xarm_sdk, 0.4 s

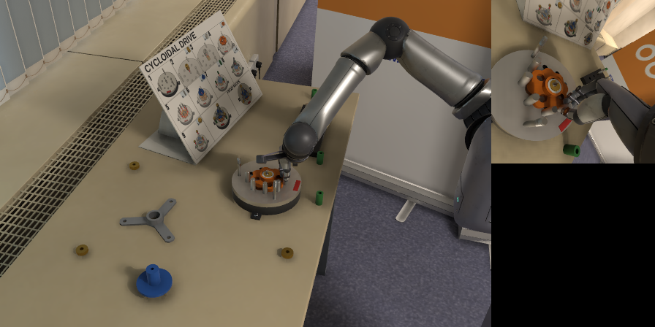R 505 -104 68, 0 0 -100, 33 -94 0, 5, tips 13 29 104, 20 47 106, 5 47 105, -8 36 48. Base. Camera 306 917 903, 22 -76 -61, -96 -28 0
arm.set_servo_cartesian([505.1, -104.2, 67.6, 179.8, -0.1, 19.4])
arm.set_gripper_position(49)
arm.move_thumb(13.1, 29.5, 104.0)
arm.move_index(20.1, 46.6, 105.7)
arm.move_middle(5.1, 46.9, 105.1)
arm.move_ring(-8.3, 35.8, 47.8)
base.move(0.0, 0.0, 0.0)

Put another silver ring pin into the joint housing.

arm.set_servo_cartesian([505.5, -107.6, 94.7, 179.8, -0.1, 18.8])
arm.set_gripper_position(136)
arm.move_thumb(13.0, 24.8, 104.4)
arm.move_index(20.4, 51.6, 105.9)
arm.move_middle(5.1, 52.2, 105.4)
arm.move_ring(-8.3, 35.9, 48.6)
